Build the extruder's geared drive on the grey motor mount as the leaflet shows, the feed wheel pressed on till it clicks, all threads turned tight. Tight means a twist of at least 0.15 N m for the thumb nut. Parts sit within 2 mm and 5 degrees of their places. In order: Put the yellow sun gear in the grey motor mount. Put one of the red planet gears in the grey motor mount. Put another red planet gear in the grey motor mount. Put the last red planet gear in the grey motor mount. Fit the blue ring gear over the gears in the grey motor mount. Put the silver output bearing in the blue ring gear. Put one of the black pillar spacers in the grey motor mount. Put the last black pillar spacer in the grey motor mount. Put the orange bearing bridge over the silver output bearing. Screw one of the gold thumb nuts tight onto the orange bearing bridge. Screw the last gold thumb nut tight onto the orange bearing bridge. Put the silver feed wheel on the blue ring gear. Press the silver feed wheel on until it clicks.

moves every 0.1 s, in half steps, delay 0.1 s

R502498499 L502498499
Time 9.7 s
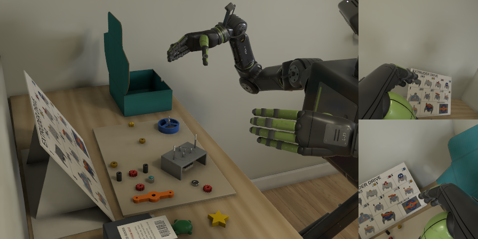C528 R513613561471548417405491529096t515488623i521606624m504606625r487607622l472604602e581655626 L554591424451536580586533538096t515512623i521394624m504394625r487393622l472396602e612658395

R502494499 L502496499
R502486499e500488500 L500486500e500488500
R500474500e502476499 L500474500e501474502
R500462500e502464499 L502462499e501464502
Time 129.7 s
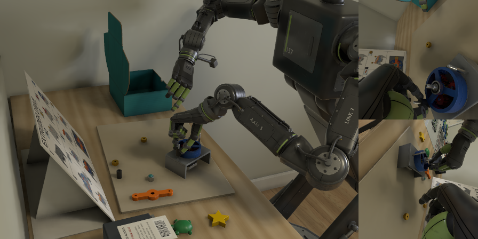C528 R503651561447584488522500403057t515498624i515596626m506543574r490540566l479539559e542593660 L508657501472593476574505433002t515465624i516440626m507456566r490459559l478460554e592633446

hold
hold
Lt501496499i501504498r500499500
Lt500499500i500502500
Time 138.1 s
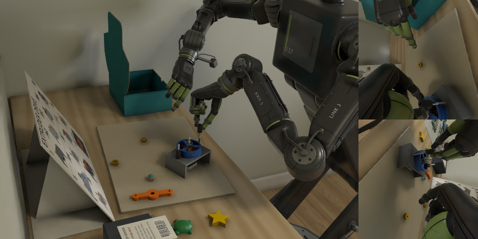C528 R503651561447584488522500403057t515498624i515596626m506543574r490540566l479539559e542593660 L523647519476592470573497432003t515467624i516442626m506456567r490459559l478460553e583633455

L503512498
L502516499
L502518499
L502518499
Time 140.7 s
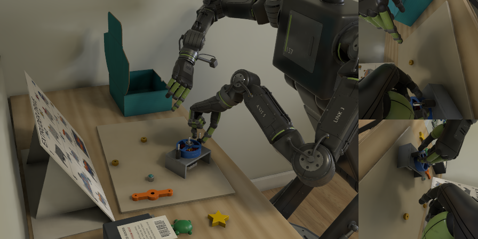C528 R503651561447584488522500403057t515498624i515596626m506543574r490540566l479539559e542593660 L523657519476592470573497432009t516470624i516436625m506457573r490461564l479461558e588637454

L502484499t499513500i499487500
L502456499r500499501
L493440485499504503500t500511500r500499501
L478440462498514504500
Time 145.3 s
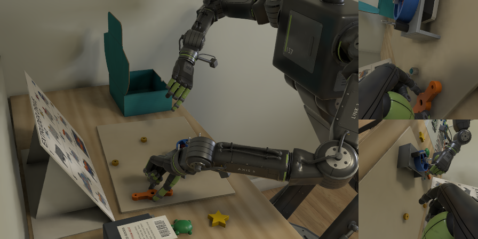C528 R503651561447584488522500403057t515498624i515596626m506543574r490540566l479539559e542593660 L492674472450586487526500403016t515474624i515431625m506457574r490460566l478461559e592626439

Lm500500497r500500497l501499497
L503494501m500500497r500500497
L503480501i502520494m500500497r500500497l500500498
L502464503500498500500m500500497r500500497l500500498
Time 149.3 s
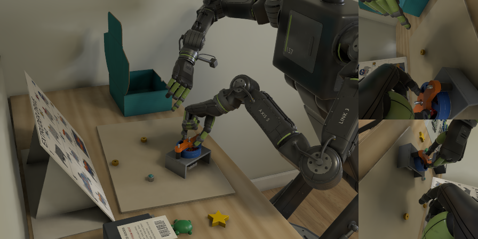C528 R503651561447584488522500403057t515498624i515596626m506543574r490540566l479539559e542593660 L516655510463585463572502431015t516474624i516432625m506455563r490457556l478458551e591636451

Lt500495499i500505499
Lt500501500i500499500
Lt500503500i501497500
Lt500505500i501495500
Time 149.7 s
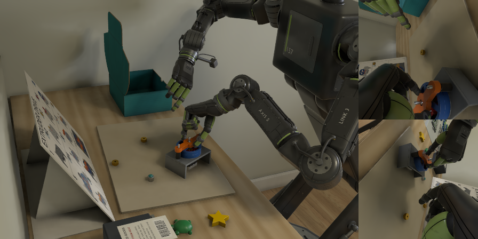C528 R503651561447584488522500403057t515498624i515596626m506543574r490540566l479539559e542593660 L516655510463585463572502431018t516475624i515430625m506455563r490457556l478458551e591636451

Lt500508500i500493500m500501505r500502504l501502504
Lt499506500i499496500m500502507r500501503l500501503
Lt499503500i499498500m500502507r500502506l501502506
L503500498m500500506l500501503
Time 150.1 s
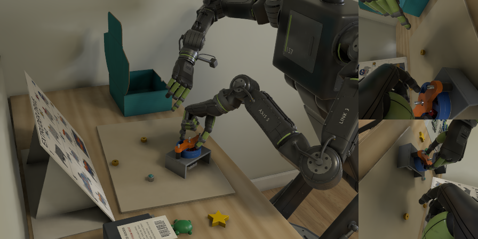C528 R503651561447584488522500403057t515498624i515596626m506543574r490540566l479539559e542593660 L516655510463585463572502431027t516483624i515424625m506456568r490458559l478459554e591636451

Lm500500504r500500504l500500503
Lm500500503r500500502l500500502
Lr500500502
Lr500500502
R501500497502504499500t500506500i500495500 L502494499t500506500i500494500r500500502l501500501
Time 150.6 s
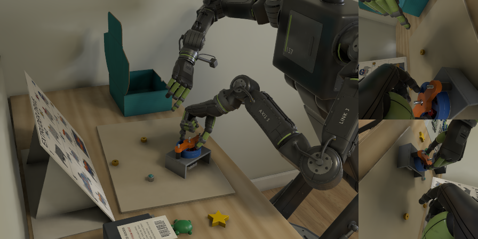C528 R503651561447584488522500403057t515498624i515596626m506543574r490540566l479539559e542593660 L516655510463585463572502431027t515483624i515424625m506457574r490459564l478461558e591636450

R491504486503514493500t500512500i500489500 L502472499t500518500i500482500
R481510477501524487500t500512500i500489500 L502452499t500527499i500475499r500501501l501500501
R475514471501530483500t500511500i500490500 L500456500507490493500t500523498
R475514471502530480500t500511500i500489500e463516460 L499470498515480486500t500513498i500488498
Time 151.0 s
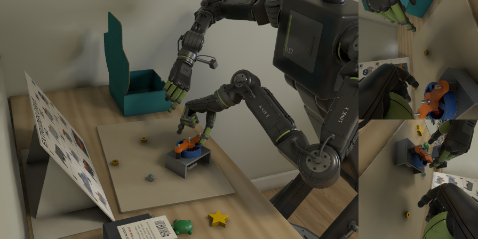C528 R500653558452588495510500400040t515509625i515585626m506543574r490540566l479539559e537597654 L516649510464586463573502432060t515504624i515402625m506457574r490459566l479461559e587634451

R475512471500530481500t500510500i500489500 L499476498521474484500
R475510471499530484500t500509500i500495500 L500476496521474484500
R476510473497530483500t500502500i500495500 L501478494522474486500
R476510473497530483500t500502500 L501478494521474489500
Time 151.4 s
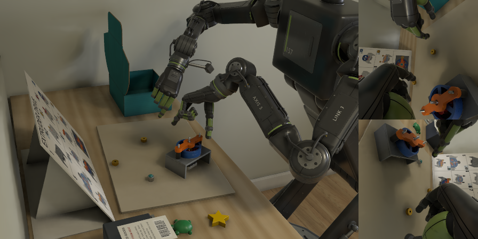C528 R495656553464593504490500401024t515520625i515574626m506543574r490540566l479539559e532600648 L516645510479593470583502445071t515512623i515395624m506457574r490460566l479461559e584634454

R476512473497530483500t500501499i500495499 L501480494521474489500
R474514474495530484500t501509498i501489498m500500498r500500498l500500499 L501478494523476488500
R474514474494530483500t500502500i499500500m500500501r500499500l500500501 L505480492524476489500
R474514474492528484500m500500501r500500501l500500501 L506480491523474492500
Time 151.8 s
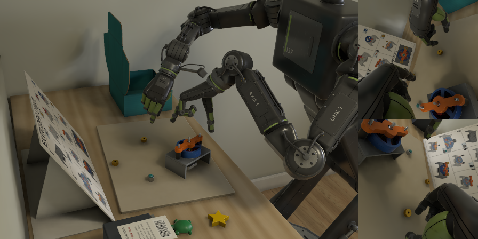C528 R489660548478597508467500406018t515523624i516568625m506543574r490540566l479539559e527604640 L516641509492598484592501462071t515512623i515395624m506457574r490460566l479461559e582635458

R475516476493528485500r500500501 L508482490523474492500
R477520479491530486500i500501500 L510486486525474494500
R481524481489530486500 L514492484524474497500
R483526485490528488500 L514498484524476497500
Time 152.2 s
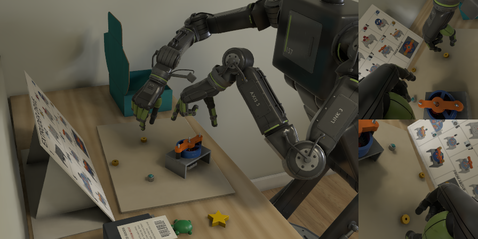C528 R483665542494600504445500417019t515523624i515571626m506543575r490540566l478539560e525610631 L518638507499600505599501483071t515512623i515395624m506457574r490460566l479461559e585639459

R491528489492520491500 L512506485524476497500
R498528497495512496500 L510512486525474498500
R501518502499506498500 L510516489524474501500
L509516492524474501500
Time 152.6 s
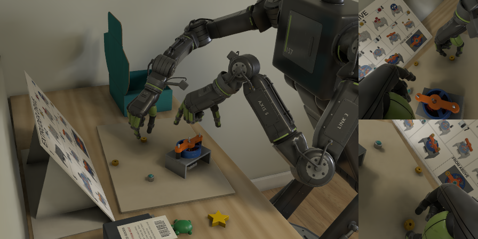C528 R481671540500600500434500425019t515523624i515570625m506543575r490540566l478539560e525613629 L520639505499598521600501500071t515512623i515395624m506457574r490460566l479461559e591642460

L507516493524474501500
L506518494524476504500
L507518496525476506500
L507518496525474506500
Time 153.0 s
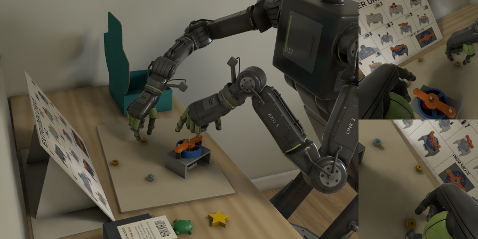C528 R481671540500600500434500425019t515523624i515570625m506543575r490540566l478539560e525613629 L521643504492592538598500520071t515512623i515395624m506457574r490460566l479461559e601649463

L507518496524474508500
L508520497523474509500
L506520498523474509500
L506520498524474511500
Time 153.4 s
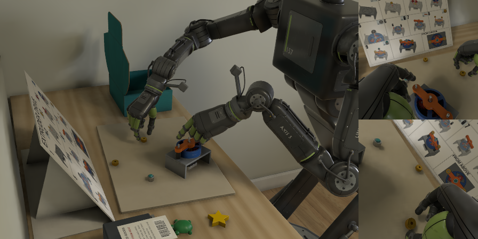C528 R481671540500600500434500425019t515523624i515570625m506543575r490540566l478539560e525613629 L522647504478583552592500538071t515512623i515395624m506457574r490460566l479461559e613654469

R502498499 L506520498522474512500
L506518498520474513500
L506518498519474514500e560506531
L506520498520474516500e559500519
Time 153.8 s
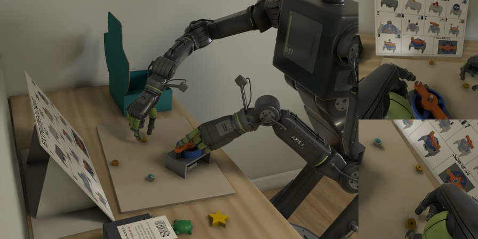C528 R481671540500600500434500425019t515523624i515570625m506543575r490540566l478539560e525613629 L522651504458569559582500558071t515512623i515395624m506457574r490460566l479461559e630658480

L507522500520474516500e557498523
L507522500518476517500e551498529
L506528501512484511500e537496514
L504532502506492506500e524496497
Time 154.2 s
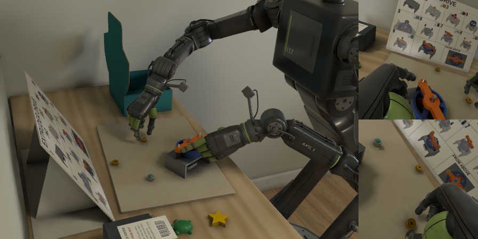C528 R481671540500600500434500425019t515523624i515570625m506543575r490540566l478539560e525613629 L522656503440555558570500572071t515512623i515395624m506457574r490460566l479461559e640657484

L503520501e512496493
Le502498496
hold
L502498499
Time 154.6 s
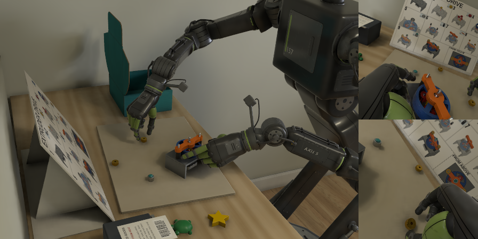C528 R481671540500600500434500425019t515523624i515570625m506543575r490540566l478539560e525613629 L522660504438553558568500573071t515512623i515395624m506457574r490460566l479461559e642657483

hold
hold
hold
L501498497
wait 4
Lt500504499i501495498m500498506r500500502
Lt500512494i503486493m498485526r499497518l501503506
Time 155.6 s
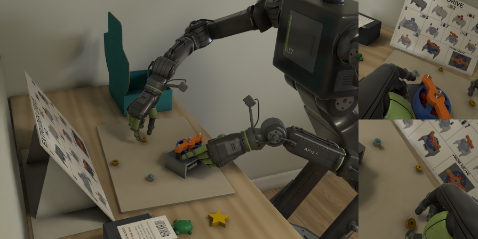C528 R481671540500600500434500425019t515523624i515570625m506543575r490540566l478539560e525613629 L522660503438553558568500573071t515512623i515395624m506457574r490460566l479461559e642657483

Lt500518489i505484490m497450540r497471543l498492531
Lt501518486i505485489m498429529r494431542l494457545
Lt499512489i503487489m500434508r499420520l488420522
Lt497506494m501462495r501437494l492428496
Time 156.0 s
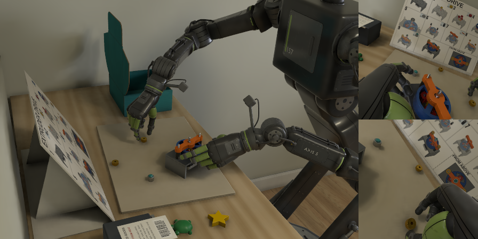C528 R481671540500600500434500425019t515523624i515570625m506543575r490540566l478539560e525613629 L522660503438553558568500573096t515530613i520379614m503412615r487432610l477452593e642657483

Lt500503497m500481493l495457479
Ll501485487
L503502501t501496504i500505504m500502503r500504504l503499499
L499518503501498502500m500504504r500505504
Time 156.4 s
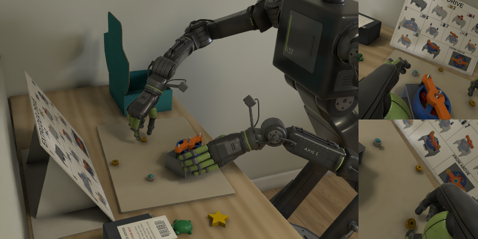C528 R481671540500600500434500425019t515523624i515570625m506543575r490540566l478539560e525613629 L522660503438553558568500573096t515536606i521370607m504371609r488370605l468378587e642657483

L496532505t500496504i500505504m500504504r500505504
L498532504500498500500t500496504i500504504m500503503r500503503
L501524502t500499500i501500500m501500500
L502516499t500494504i500503502m500502501
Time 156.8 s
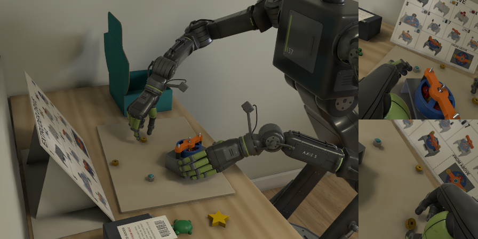C528 R481671540500600500434500425019t515523624i515570625m506543575r490540566l478539560e525613629 L521665504437553557568501574096t515531611i521376612m504375613r488375610l471380590e643657485

L502508499t500499501i500501501
Lt500495503i500505503m500503502
Lt500502499i500500501m500500501
Lt500498501i500502501m500501501
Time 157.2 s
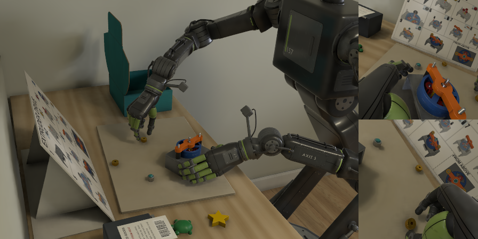C528 R481671540500600500434500425019t515523624i515570625m506543575r490540566l478539560e525613629 L521668504437553557567500574096t515527614i521380614m504378615r488377611l471380590e643657486

Lt500502499i500498499m500499500
Lt500497502i500505504m500505504r500506504l501503503
Lt500497502i500504503
Lt500496502i500506504m500506504r500506504l501503503
Li500506504m500506504r500505503l500504504
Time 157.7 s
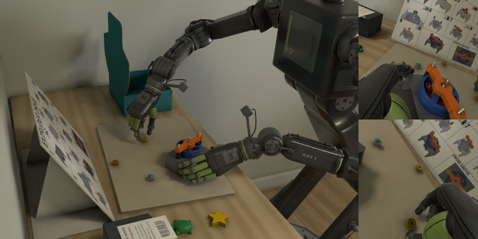C528 R481671540500600500434500425019t515523624i515570625m506543575r490540566l478539560e525613629 L521668504437553557567500574096t515526615i521382617m504381618r488381614l472383592e643657486

Lt500498501i500505503m500506503r500505503l500504504
Lt500498501i500501500m500506503r500505503l500505504
Lt500497502m500505503r500504503l500505504
Lt500497502m500505503r499504503l500504503
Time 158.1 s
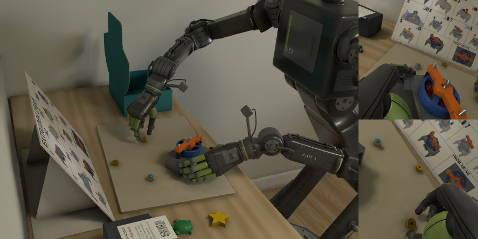C528 R481671540500600500434500425019t515523624i515570625m506543575r490540566l478539560e525613629 L521668504437553557567501574096t515522617i521386620m504388622r488387618l472388596e643657486

Lt500497502m500499499r499505503l500504503
Lt501500500i500499500m500501500r500503501l500505503
Lt500494502i500503502m500504501
Lt500486504i500507503m500507502r500504501
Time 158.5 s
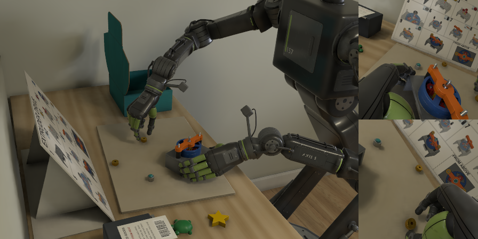C528 R481671540500600500434500425019t515523624i515570625m506543575r490540566l478539560e525613629 L521668504437553557567501574096t515520619i521385619m504389623r487391621l472393601e643657486

Lt500482505i500509503m500507502
Lt500485504m500508501r500505501
Lt500484503i499509503m500511502l500501501
Lm500512502
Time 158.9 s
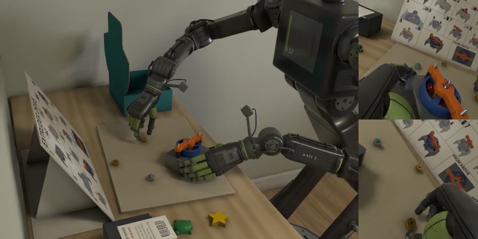C528 R481671540500600500434500425019t515523624i515570625m506543575r490540566l478539560e525613629 L521668504437553557568501574096t516515621i522388620m505389624r487392621l472395602e643657486

Lt499486503r501503501
R502500499 Li499511504
R502508499
R502514499
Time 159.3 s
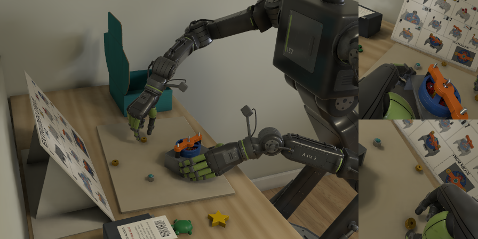C528 R481672540500600500434500425019t515523624i515570625m506543575r490540566l478539560e525614628 L521668504437553557568501574096t516514621i522388620m505389624r487393621l472396603e643657486

R503512498
R503508498
R503504501
hold
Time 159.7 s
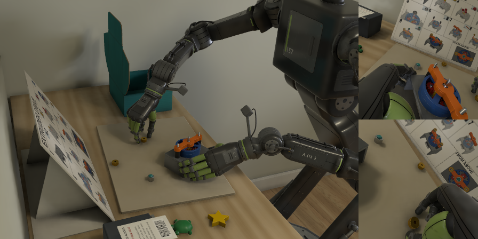C528 R481674540500600500434500425019t515523624i515570625m506543575r490540566l478539560e526615628 L521668504437553557568501574096t516515621i522387620m505388624r487392621l472396603e643657486

Lt498487502r501504501
hold
Rt500505500i500495500
Lt498488502i498512504m499514502r501506502
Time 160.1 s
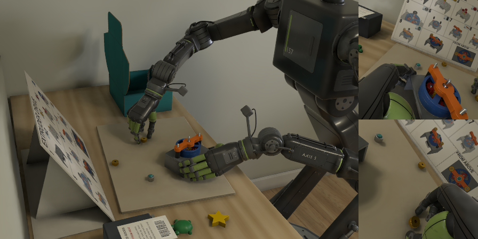C528 R481675540500600500434500425019t515523624i515570625m506543575r490540566l478539560e526615628 L521668504437553557567501574096t516514621i522387620m505389624r487393621l472396603e643657486

Rt500505500i500495500
Rt500504500i500495500
Rt500504500i500495500
Rt499504500i500494500
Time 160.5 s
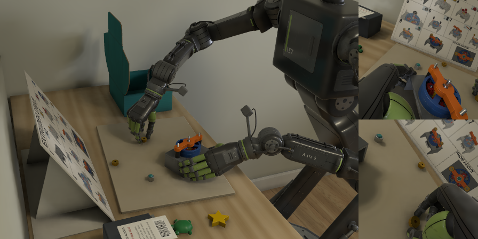C528 R481675540500600500434500425009t515530624i515564626m506543574r490540566l478539560e526615628 L521668504437553557568501574096t515514621i522388620m504389624r487394622l472396603e643657486

Rt500504500i501494500
Rt500503499i500496499l501500499
Rt501507497i501493497m500500498r500500498l501500498
Rt501511496i501490496m500500497r500500497l501500497
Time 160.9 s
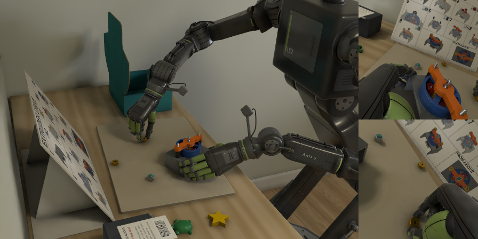C528 R481675540500600500434500425007t515530625i515561626m506543574r490540566l479539560e526615628 L521668504437553557568501574096t515515621i522388620m504389624r487394622l472396603e643657486

Rm500500497r500500497
Rm500500497r500500497l500500497
R502494499m500500497r500500497
R503480498500496500500m500500497r500500497l500500498
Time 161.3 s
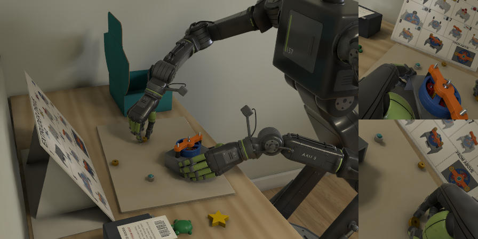C528 R481675540500600500434500425006t515531624i516560625m506544570r490540562l479539556e526615628 L521668504437553557568501574096t515515621i522388620m504389624r487394622l472396603e643657486

R503464498500490500500m500500497r500500497l501501498
R507460496500480500500 Lt498489502r502504501
R512464493500470500500t502510498m500500497r500501497l500501498
R517468489500464500500e489472505
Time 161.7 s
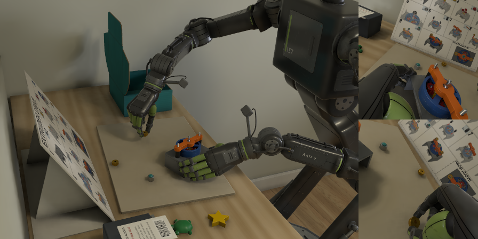C528 R482668540500600500443500418006t515531624i516560625m506544568r490540559l479540554e525612629 L521668504437553557568501574096t515515621i522388621m504389624r488394622l472396603e643657486

R520472490500462500500m500500497l500500498
R521472489500464500500
R524474485500464500500m500501498r499501499l500501499
R525474484498464501500
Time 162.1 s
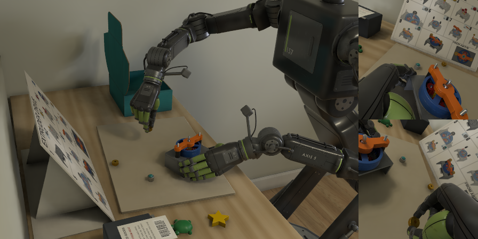C528 R486663538500600500467500406006t516531624i516560625m506544564r490541557l479541552e523607629 L521668504437553557568501574096t515515621i522388621m505389624r488394622l472396603e643657486

R526476486499464498500
R525476487499462498500t500510497m500500499r500502499
R525478487500462500500
R526480486500464500500 Li497512503m500512502
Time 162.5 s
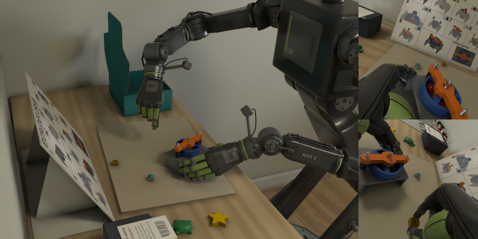C528 R491657534500600500498500400006t515531624i516560625m507545563r490543556l478542551e521605627 L521668504437553557568501574096t515515621i522388621m505389624r488394622l472396603e643657486

R528480485500464500500
R528480485500464500500
R528480485500464500500e489492476
R528480485500464500500e488488474
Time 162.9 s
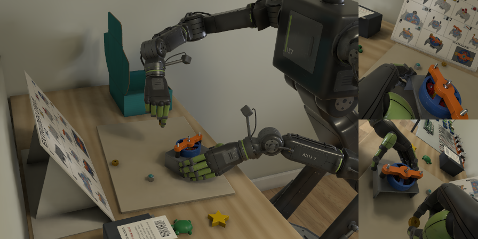C528 R496654532500600500522499402006t515531624i516560625m507545563r490543556l478542551e520605623 L521668504437553557568501574096t515515621i521389620m505390624r488394622l472396603e643657486

R528482485500464500500
R528484485500464500500
R528482485500464500500
R528482485500464500500
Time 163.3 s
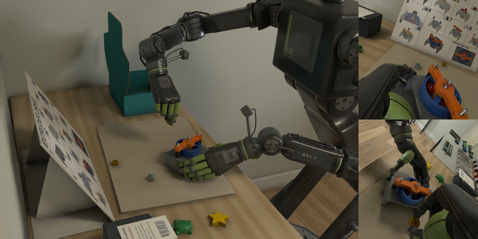C528 R502651529500600499548499412006t515531624i516560625m507545563r490543556l478542551e518604618 L521668504437553557568501574096t515515621i521389620m505390624r488394622l472396603e643657486

R530484484500464500500
R528484485502464499500
R528484485502464499500
R530486484500464500500t502510497
